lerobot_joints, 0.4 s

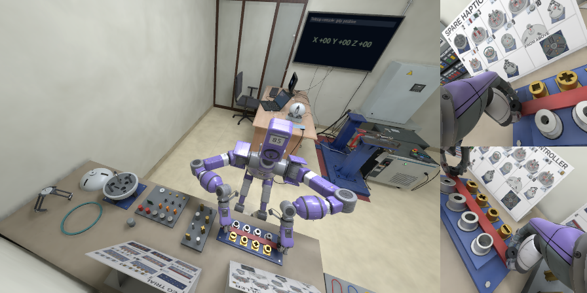R joints 113 59 -68 121 67 -73 38, 527 -156 55, 0 -1 -100, 91 41 -1, 22, tips 14 28 124, 24 64 125, 7 65 125, -10 43 56. L joints 151 45 -112 123 64 -80 98, 530 153 55, -1 0 -100, -95 -30 0, 22, tips 14 -29 124, 24 -66 125, 6 -66 125, -10 -43 56. Torso joints 255. Base. Camera 961 -102 1000, -75 -21 -63, -31 95 6
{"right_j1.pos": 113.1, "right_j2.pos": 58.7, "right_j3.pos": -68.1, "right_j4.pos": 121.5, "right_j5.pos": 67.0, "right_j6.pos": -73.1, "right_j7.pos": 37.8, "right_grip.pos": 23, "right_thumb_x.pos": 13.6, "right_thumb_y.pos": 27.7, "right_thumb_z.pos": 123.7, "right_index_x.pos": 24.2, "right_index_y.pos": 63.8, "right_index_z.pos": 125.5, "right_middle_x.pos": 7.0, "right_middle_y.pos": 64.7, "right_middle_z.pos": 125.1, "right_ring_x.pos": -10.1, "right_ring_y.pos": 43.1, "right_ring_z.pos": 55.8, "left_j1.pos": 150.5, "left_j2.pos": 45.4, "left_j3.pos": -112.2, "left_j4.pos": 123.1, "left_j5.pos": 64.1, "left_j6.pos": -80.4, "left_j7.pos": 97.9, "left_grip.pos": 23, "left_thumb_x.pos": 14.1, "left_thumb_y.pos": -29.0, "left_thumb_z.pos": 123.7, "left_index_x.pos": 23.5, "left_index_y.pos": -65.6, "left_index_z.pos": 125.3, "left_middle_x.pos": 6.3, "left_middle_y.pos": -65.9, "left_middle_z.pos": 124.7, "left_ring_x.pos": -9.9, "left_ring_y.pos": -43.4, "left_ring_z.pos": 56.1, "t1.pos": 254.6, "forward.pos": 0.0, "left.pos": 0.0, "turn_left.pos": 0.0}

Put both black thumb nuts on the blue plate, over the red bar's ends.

{"right_j1.pos": 115.4, "right_j2.pos": 45.4, "right_j3.pos": -71.5, "right_j4.pos": 123.2, "right_j5.pos": 51.0, "right_j6.pos": -106.3, "right_j7.pos": 89.8, "right_grip.pos": 7, "right_thumb_x.pos": 17.6, "right_thumb_y.pos": 46.7, "right_thumb_z.pos": 117.7, "right_index_x.pos": 22.2, "right_index_y.pos": 53.4, "right_index_z.pos": 122.4, "right_middle_x.pos": 6.3, "right_middle_y.pos": 54.8, "right_middle_z.pos": 121.3, "right_ring_x.pos": -10.0, "right_ring_y.pos": 43.1, "right_ring_z.pos": 55.7, "left_j1.pos": 150.1, "left_j2.pos": 57.8, "left_j3.pos": -113.0, "left_j4.pos": 119.0, "left_j5.pos": 78.5, "left_j6.pos": -50.4, "left_j7.pos": 36.5, "left_grip.pos": 7, "left_thumb_x.pos": 17.0, "left_thumb_y.pos": -47.3, "left_thumb_z.pos": 118.3, "left_index_x.pos": 22.1, "left_index_y.pos": -55.6, "left_index_z.pos": 122.4, "left_middle_x.pos": 6.2, "left_middle_y.pos": -57.7, "left_middle_z.pos": 121.9, "left_ring_x.pos": -9.9, "left_ring_y.pos": -43.5, "left_ring_z.pos": 56.1, "t1.pos": 254.5, "forward.pos": -0.1, "left.pos": -0.3, "turn_left.pos": 0.0}
